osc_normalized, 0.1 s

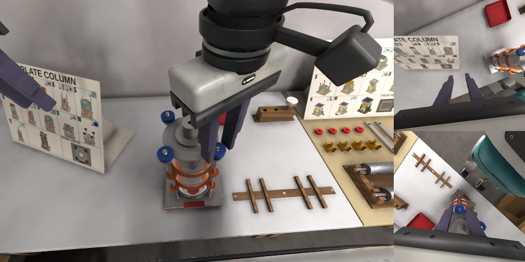R 304 -54 276, 0 0 -100, -54 84 0, 37. L 403 279 319, 14 -4 -99, -25 -97 0, 37. Base. Head -4 51. Camera 146 -5 523, 63 -4 -78, -7 -100 0

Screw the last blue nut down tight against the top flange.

[0.002, 0.003, 0.002, 0.007, -0.001, 0.353, 0.42, 0.000, 0.000, 0.000, 0.000, 0.000, 0.000, 0.42, 0.000, 0.000, 0.000, 0.000, 0.000]
